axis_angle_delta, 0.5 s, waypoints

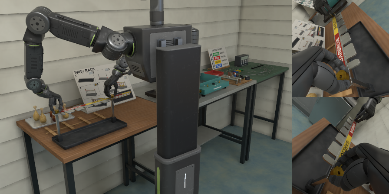R 393 86 1037, 0 0 -100, -11 99 0, 17, tips 17 24 104, 19 54 105, 4 55 105, -8 36 47, -18 35 43. L 333 423 1037, 0 0 -100, -40 91 0, 19, tips 13 -23 104, 20 -53 105, 6 -56 105, -9 -36 47, -18 -35 43. Base. Camera -999 740 1534, 80 -51 -32, -54 -84 -2

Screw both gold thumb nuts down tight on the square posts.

right position: 0.1 0.0 0.0; rotation: 0.16 -0.25 -0.96 0.1; gripper: 0.3; thumb: -0.4 1.5 -0.5; index: 0.0 -0.6 -0.2; middle: 0.1 -1.0 -0.4; ring: 0.0 0.0 -0.1; little: 0.1 -0.1 0.1
left position: 0.4 0.0 -0.1; rotation: -0.09 0.11 0.99 1.2; gripper: 2.6; thumb: 0.0 0.4 0.0; index: 0.0 -0.4 0.0; middle: 0.0 -0.4 0.0; ring: 0.0 0.0 0.0; little: 0.0 0.0 0.0
base: 0.0 0.0 0.0
